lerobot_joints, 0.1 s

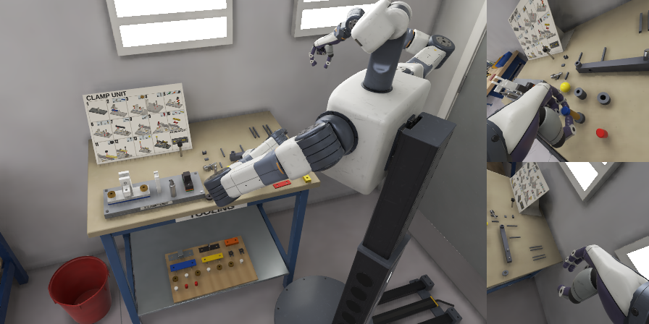R joints 74 93 -57 121 87 -69 20, 450 -401 386, 0 -1 -100, 99 17 0, 36, tips 15 21 124, 24 72 125, 6 72 125, -10 40 66, -22 39 59. L joints 47 19 -88 107 11 -96 100, 450 12 53, 0 -1 -100, -97 -26 0, 4, tips 18 -33 106, 19 -59 108, 6 -44 64, -9 -41 57, -21 -40 52. Torso joints 835. Base. Camera -261 879 1015, 51 -58 -63, -74 -67 2
{"right_j1.pos": 74.1, "right_j2.pos": 93.5, "right_j3.pos": -56.6, "right_j4.pos": 121.1, "right_j5.pos": 87.5, "right_j6.pos": -69.5, "right_j7.pos": 19.8, "right_grip.pos": 37, "right_thumb_x.pos": 14.7, "right_thumb_y.pos": 21.5, "right_thumb_z.pos": 124.4, "right_index_x.pos": 23.8, "right_index_y.pos": 72.1, "right_index_z.pos": 125.2, "right_middle_x.pos": 6.5, "right_middle_y.pos": 72.1, "right_middle_z.pos": 125.4, "right_ring_x.pos": -9.9, "right_ring_y.pos": 40.4, "right_ring_z.pos": 65.8, "right_little_x.pos": -21.6, "right_little_y.pos": 38.9, "right_little_z.pos": 59.3, "left_j1.pos": 46.9, "left_j2.pos": 19.5, "left_j3.pos": -87.5, "left_j4.pos": 106.5, "left_j5.pos": 11.3, "left_j6.pos": -96.2, "left_j7.pos": 99.6, "left_grip.pos": 4, "left_thumb_x.pos": 17.8, "left_thumb_y.pos": -32.9, "left_thumb_z.pos": 106.4, "left_index_x.pos": 18.8, "left_index_y.pos": -58.7, "left_index_z.pos": 108.4, "left_middle_x.pos": 6.4, "left_middle_y.pos": -44.1, "left_middle_z.pos": 63.9, "left_ring_x.pos": -9.5, "left_ring_y.pos": -40.6, "left_ring_z.pos": 57.3, "left_little_x.pos": -21.4, "left_little_y.pos": -40.3, "left_little_z.pos": 51.8, "t1.pos": 835.2, "forward.pos": 0.0, "left.pos": 0.0, "turn_left.pos": 0.0}

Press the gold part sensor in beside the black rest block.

{"right_j1.pos": 74.1, "right_j2.pos": 93.5, "right_j3.pos": -56.6, "right_j4.pos": 121.1, "right_j5.pos": 87.5, "right_j6.pos": -69.5, "right_j7.pos": 19.8, "right_grip.pos": 37, "right_thumb_x.pos": 14.8, "right_thumb_y.pos": 20.7, "right_thumb_z.pos": 124.4, "right_index_x.pos": 23.8, "right_index_y.pos": 72.0, "right_index_z.pos": 125.2, "right_middle_x.pos": 6.5, "right_middle_y.pos": 72.0, "right_middle_z.pos": 125.4, "right_ring_x.pos": -9.9, "right_ring_y.pos": 40.5, "right_ring_z.pos": 65.8, "right_little_x.pos": -21.3, "right_little_y.pos": 38.8, "right_little_z.pos": 59.3, "left_j1.pos": 47.4, "left_j2.pos": 19.5, "left_j3.pos": -86.9, "left_j4.pos": 107.6, "left_j5.pos": 12.0, "left_j6.pos": -97.3, "left_j7.pos": 99.2, "left_grip.pos": 0, "left_thumb_x.pos": 17.9, "left_thumb_y.pos": -36.4, "left_thumb_z.pos": 104.6, "left_index_x.pos": 19.3, "left_index_y.pos": -53.8, "left_index_z.pos": 105.6, "left_middle_x.pos": 6.4, "left_middle_y.pos": -45.1, "left_middle_z.pos": 62.7, "left_ring_x.pos": -10.5, "left_ring_y.pos": -41.6, "left_ring_z.pos": 56.5, "left_little_x.pos": -21.1, "left_little_y.pos": -40.4, "left_little_z.pos": 51.4, "t1.pos": 835.2, "forward.pos": 0.0, "left.pos": 0.1, "turn_left.pos": 0.0}
